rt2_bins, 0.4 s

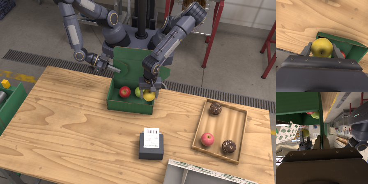R 370 -61 168, 0 94 -34, -100 -1 -2, 8. L 506 136 148, 3 1 -100, 21 -98 -1, 67. Base. Camera 1391 217 1246, -63 -10 -77, -18 98 2

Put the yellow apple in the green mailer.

0 128 128 128 128 128 128 239 118 44 121 126 133 104 114 128 128 128
